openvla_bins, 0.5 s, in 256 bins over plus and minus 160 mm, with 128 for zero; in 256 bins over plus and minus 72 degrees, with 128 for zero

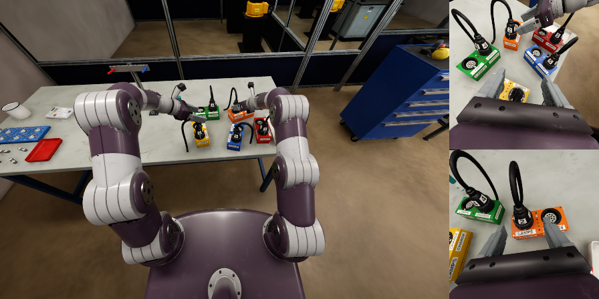R 95 -254 874, -33 -17 93, 90 -36 25, 76. L -121 -166 715, 66 5 75, 52 69 -50, 76. Camera 694, 0 -58 -82

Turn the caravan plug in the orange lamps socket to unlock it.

119 126 146 129 127 129 206 128 128 128 128 128 128 206
